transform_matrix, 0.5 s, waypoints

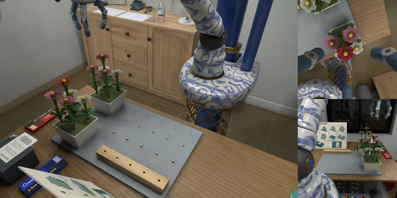R 432 -338 1167, -1 -1 -100, -79 -61 1, 80, tips 0 -48 147, 42 24 147, -42 24 146. Base. Camera 968 263 1426, -67 -44 -60, -54 84 -1
matrix: 0.607 -0.795 -0.008 0.432 -0.795 -0.607 -0.007 -0.338 0.000 0.011 -1.000 1.167; gripper: 0.080; thumb: 0.000 -0.048 0.147; index: 0.042 0.024 0.147; middle: -0.042 0.024 0.146
base: 0.000 0.000 0.000

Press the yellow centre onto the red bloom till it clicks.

done
